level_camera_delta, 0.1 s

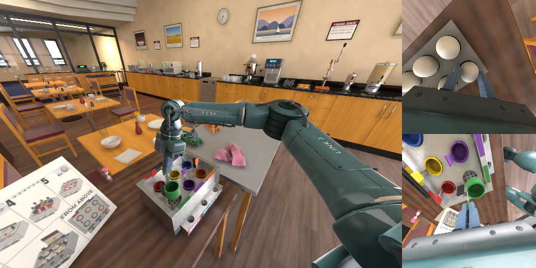R -121 338 349, -19 96 -19, 67 -2 -74, 4. L -764 538 -18, 0 100 1, -5 -1 100, 42. Base. Camera 583, 0 49 87, 100 0 0

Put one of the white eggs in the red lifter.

R498524511501482500502 L500500500500500500498 B500500500
